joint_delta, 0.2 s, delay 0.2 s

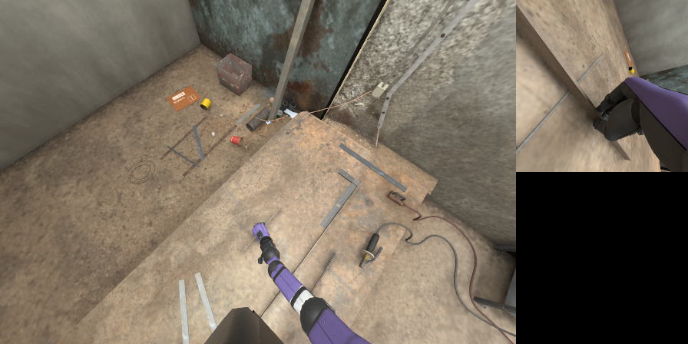R joints 2 -9 47 18 2 -16, 255 -99 20, 0 -40 -91, 100 0 0, 0, tips 15 39 122, 23 55 121, 6 54 122, -8 29 64, -17 31 57. Torso joints 23. Base. Camera 237 -42 1080, 24 -27 -93, -74 -67 0

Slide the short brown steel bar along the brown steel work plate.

R505500499498502496500t505535479i498489496m499478486r500500499l501500501 B501615501
